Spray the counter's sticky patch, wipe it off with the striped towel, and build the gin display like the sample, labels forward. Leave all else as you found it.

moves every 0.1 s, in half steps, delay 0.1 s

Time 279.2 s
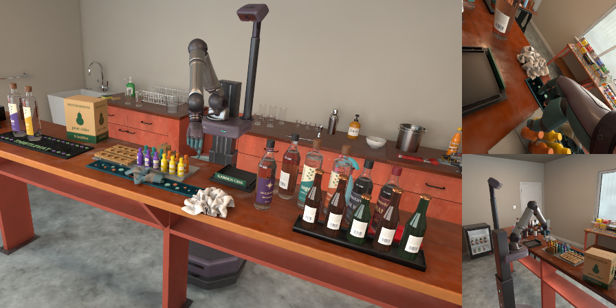C521 R469638605499600501521501402041t515509625i515586626m506544573r490540566l478539559e453531699

R398474571498442499500e370548596
R386476587498434499500e369562607
R378480602498426499500
R375484612498424499500
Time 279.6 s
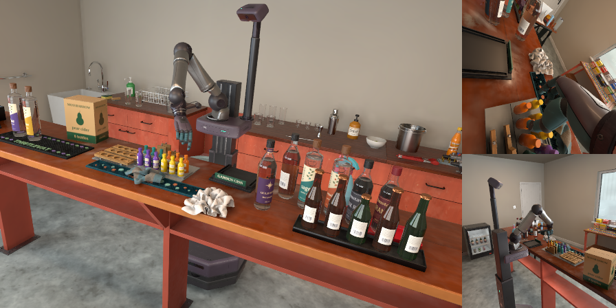C521 R452634617500600500553500415045t515506624i515588626m506544574r490540567l478539560e432539716

R378492622500422500500
R386500627500424500500
R404510623501430498500
R424520610503440500500
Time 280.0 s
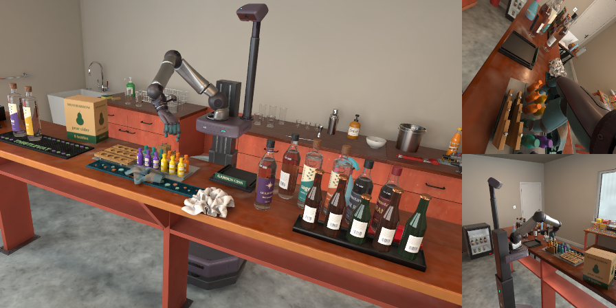C521 R433633637500600499583499445045t515506624i515588626m506544574r490540567l478539560e419551732

R451530580503458500500
R473536550503476502500
R489530525
R497518510502496501500
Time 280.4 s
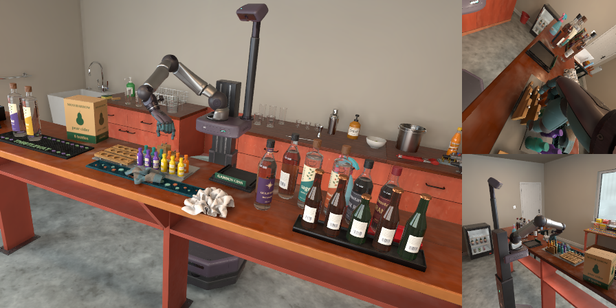C521 R427638647500600499592499461045t515506624i515588626m506544574r490540567l478539560e416556736

hold
hold
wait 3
R504498501
R507498500
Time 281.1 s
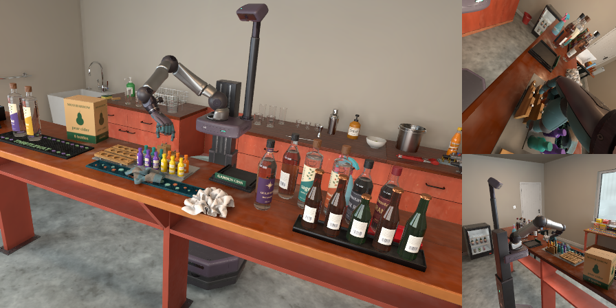C521 R426639647500600500592500462045t515506624i515588626m506544574r490540567l478539560e415557736

hold
hold
hold
hold
R504518501
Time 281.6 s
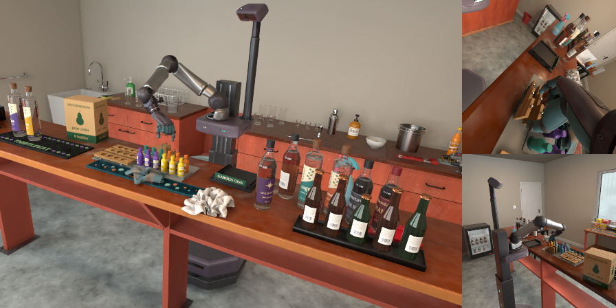C521 R427639647500600500592500462045t515506624i515588626m506544574r490540567l478539560e416557735

R506538499
R506554499
R504556501
R504540501
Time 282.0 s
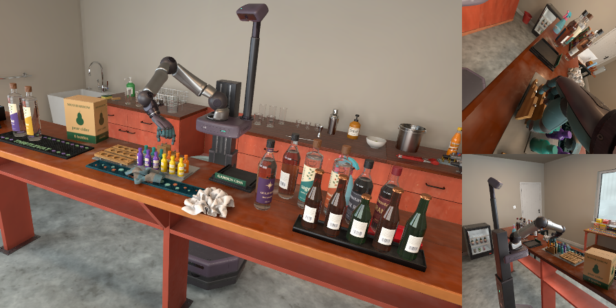C521 R427646647500600500592500462045t515506624i515588626m506544574r490540567l478539560e413560734

hold
hold
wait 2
Rt500504500i500496500
hold
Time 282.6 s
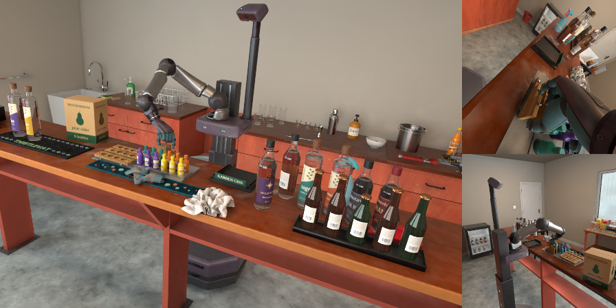C521 R428649647500600500592500462045t515506624i515588626m506544574r490540567l478539560e413561733

Rt500504500
Rt500504500i500496500
Ri500496500
Rt500504500i500496500
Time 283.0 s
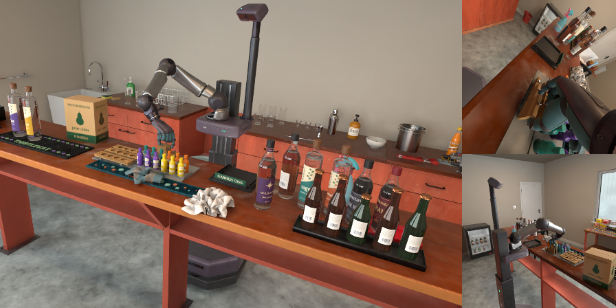C521 R428649647500600500592500462036t515511624i515582626m506544574r490540567l478539560e413561733

Rt500503500i500496500
Rt500503500i500495500
Rt500499500i500499500
Rt501508499i501492499m500500499r500500498l501500499
Rt501518497i501484497m500500497r500500497l501500497
Rt502524496i502478496
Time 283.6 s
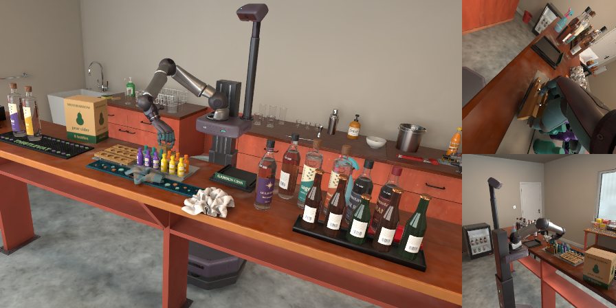C521 R428649647500600500592500462032t515514624i515578625m506544573r490540565l479539559e413561733

R503486502m500500497r500500497l501500497
R503466502t501525496i502476495m500500497r500500497l501501497
R512436497499504502500m500500497
R528408489496512502500t501524495i503476495m500500497r500500497l500500498
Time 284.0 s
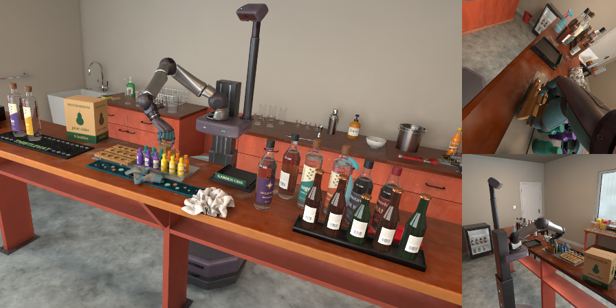C521 R428645647500600500592500461031t515515624i514578625m506544569r490540562l479540555e414559734

R549388477494524505500m500500497r500500497l500500498
R569378467491534506500
R588386455490542507500m500500497r500501497l500501498
R602406449488548509500
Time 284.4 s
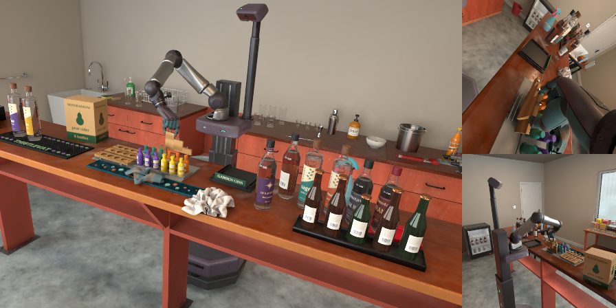C521 R437626641496600496585501447031t515515624i516578625m506544566r490540559l479540553e425545738

R615432441486556512500m500500497l500501498
R627454435487562515500
R631472433487564518500m500501498r500501499l500501499
R627488435490562517500
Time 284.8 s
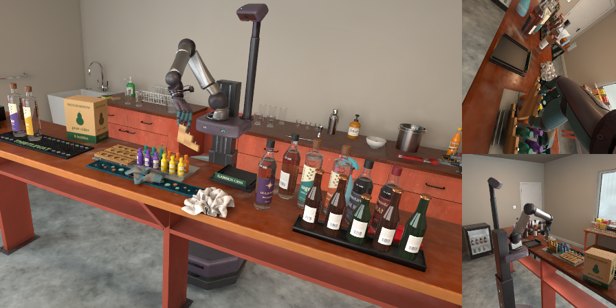C521 R456617631486599492563503422031t515515624i516578626m506544563r490541557l478541551e446528734

R613496441491556516500e672434438
R590498452492544514500t502524495r500502499
R565494466493532510500
R537494480494518505500
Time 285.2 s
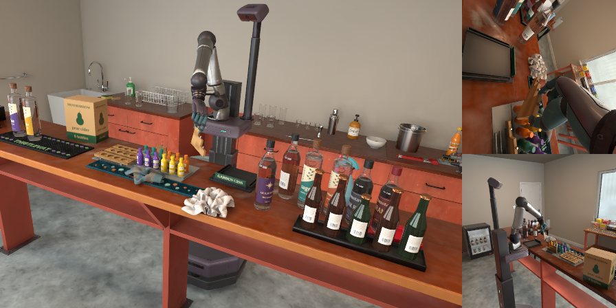C521 R472616622476597494539504408031t515515624i516578626m506545563r490543556l478542551e471519725

hold
hold
hold
hold
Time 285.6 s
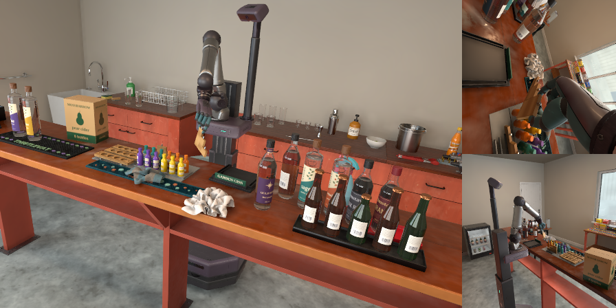C521 R474616621475597493535503406031t515515624i516578626m506545563r490543556l478542551e474518724

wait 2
R498498503
hold
R496498505
R498498503
hold
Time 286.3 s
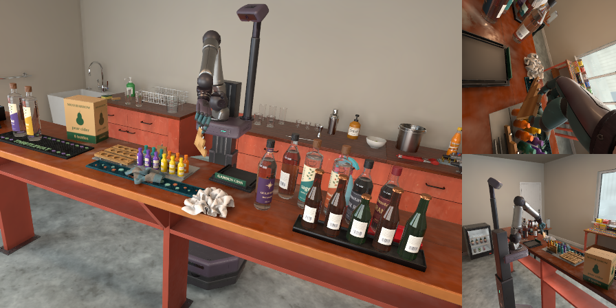C521 R474616621475597493535503406031t515515624i516578626m506545563r490543556l478542551e474518724

Rt503524495
hold
hold
B500493500
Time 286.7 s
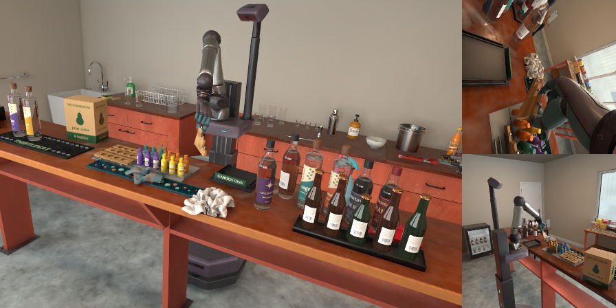C521 R474616621475597493535503406031t516515624i516578626m506545563r490543556l478542551e474518724

B500479500
B500465500
B501461500
B501469500
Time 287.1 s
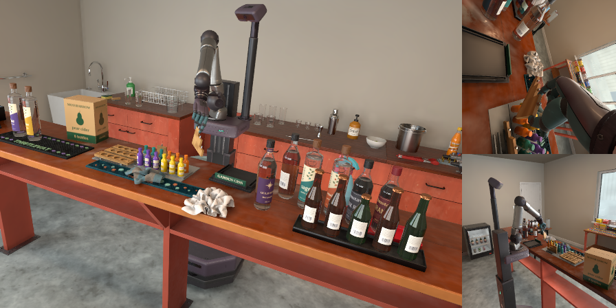C521 R465616624475596493535503406031t516515624i516578626m506545563r490543556l478542551e463518729

hold
hold
hold
hold
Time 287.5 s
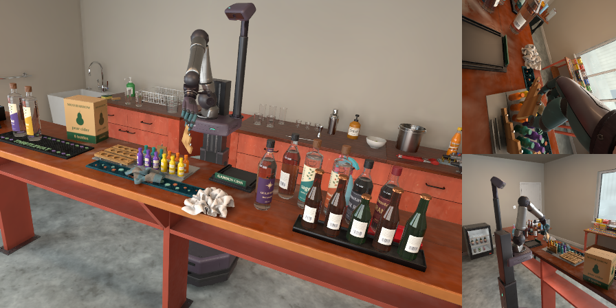C521 R459616626475597493535503406031t516515624i516578626m506545563r490543556l478542551e460518730

hold
hold
hold
hold
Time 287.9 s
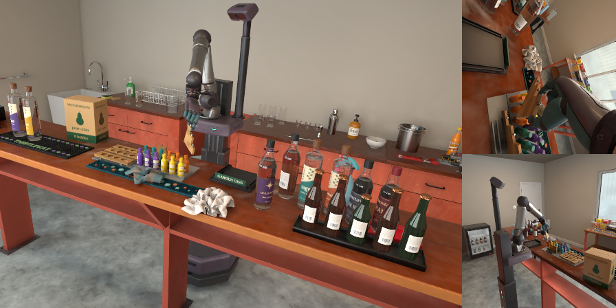C521 R460616626475597493535503406031t516515624i516578626m506545563r490543556l478542551e460518730

hold
R516500502509504494500
R537504500518508489500
R571510498535516483500
